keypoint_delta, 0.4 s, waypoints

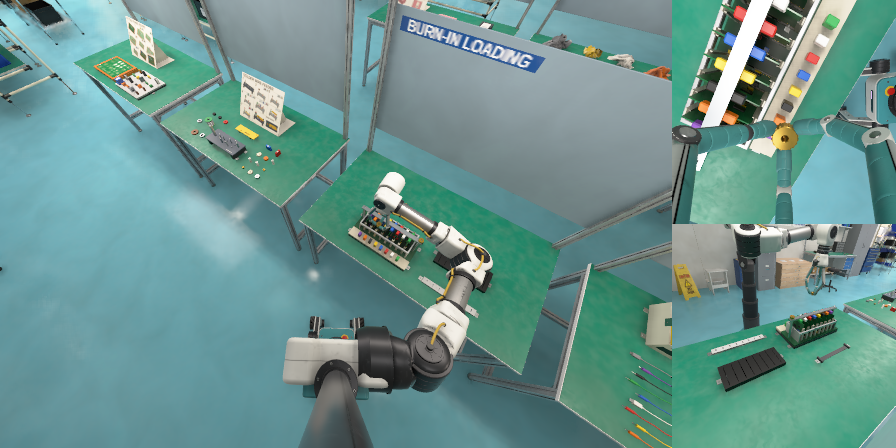R 202 964 519, 0 100 -1, -65 -1 -76, 19, tips 0 -15 199, 14 8 199, -14 9 199. Base. Camera 1197, 0 88 47, 100 0 0

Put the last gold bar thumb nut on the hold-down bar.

R465500597474500497528501508t500515495i480488492m520489492 B500500500
